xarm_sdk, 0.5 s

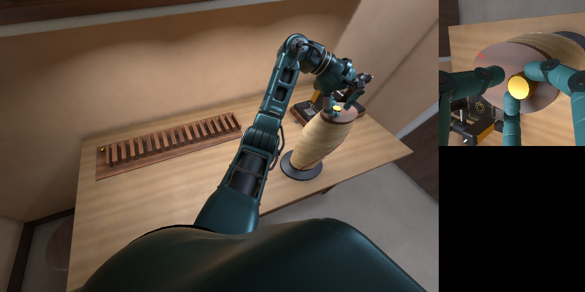R 209 -595 372, -45 -36 -82, 63 51 -58, 25, tips 0 -17 149, 20 12 152, -19 11 151. Base. Head -36 54. Camera 89 -43 747, 48 -35 -81, -59 -81 0
arm.set_servo_cartesian([209.4, -595.2, 372.4, -144.6, -0.1, 129.0])
arm.set_gripper_position(141)
arm.move_thumb(0.0, -17.0, 149.1)
arm.move_index(20.3, 11.7, 152.0)
arm.move_middle(-18.6, 10.7, 151.3)
base.move(0.0, 0.0, 0.0)
head.move(-36.0, 53.9)

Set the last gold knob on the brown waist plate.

arm.set_servo_cartesian([219.3, -586.0, 383.9, -144.8, 0.0, 129.0])
arm.set_gripper_position(244)
arm.move_thumb(0.0, -29.2, 152.3)
arm.move_index(25.8, 14.7, 152.0)
arm.move_middle(-25.7, 14.7, 152.2)
